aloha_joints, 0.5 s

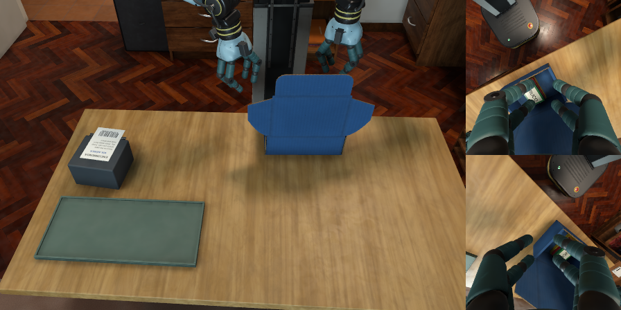R joints 95 50 -101 110 94 -71 -72, 457 -141 170, 4 20 -98, -65 75 13, 30, tips 19 -23 131, 19 23 131, -19 23 131, -19 -23 131. L joints 104 37 -106 109 98 -79 -48, 430 104 195, 0 0 -100, 48 88 0, 26, tips 19 21 131, 19 -21 131, -19 -21 131, -19 21 131. Torso joints 710. Base. Camera 1323 -124 802, -69 -4 -73, -3 100 -2
[1.817, 0.640, -1.847, 1.910, 1.719, -1.386, -0.840, 0.23, 0.019, 0.021, 0.131, 0.019, -0.021, 0.131, -0.019, -0.021, 0.131, -0.019, 0.021, 0.131, 1.654, 0.875, -1.763, 1.915, 1.647, -1.239, -1.253, 0.27, 0.019, -0.023, 0.131, 0.019, 0.023, 0.131, -0.019, 0.023, 0.131, -0.019, -0.023, 0.131, 0.710, 0.000, 0.000, 0.000]

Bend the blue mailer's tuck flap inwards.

[1.865, 0.401, -1.700, 1.433, 1.843, -1.599, -1.835, 0.23, 0.019, 0.021, 0.131, 0.019, -0.021, 0.131, -0.019, -0.021, 0.131, -0.019, 0.021, 0.131, 1.556, 0.878, -1.583, 1.592, 1.946, -1.227, -2.204, 0.19, 0.019, -0.019, 0.130, 0.019, 0.018, 0.130, -0.019, 0.018, 0.130, -0.019, -0.018, 0.130, 0.710, 0.000, 0.000, 0.000]
